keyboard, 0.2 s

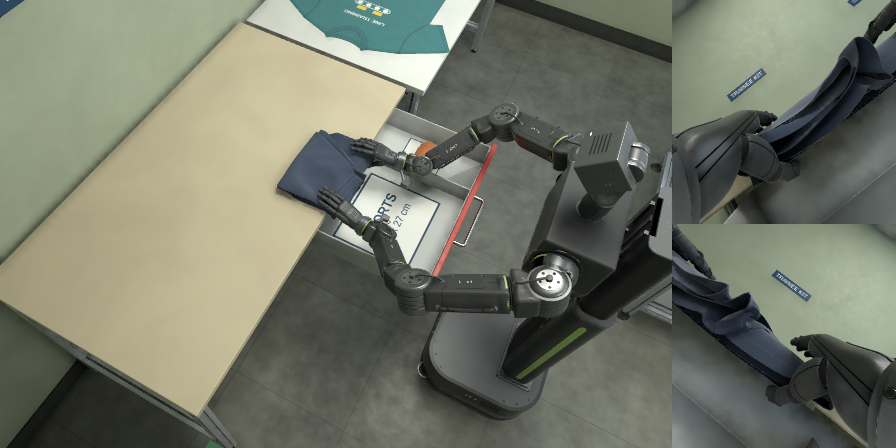R 154 1367 1076, -77 62 18, -59 -79 19, 75, tips 17 24 105, 20 109 94, 3 113 98, -12 109 93, -28 98 78. L 56 1366 889, -61 62 50, 50 79 -36, 73, tips 17 -25 104, 20 -109 93, 4 -114 98, -12 -110 93, -28 -97 79. Base. Camera 2158, 4 86 52, 100 -5 0

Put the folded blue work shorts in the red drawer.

R> d4 r7 s2 L> d4 r6 s2 x1
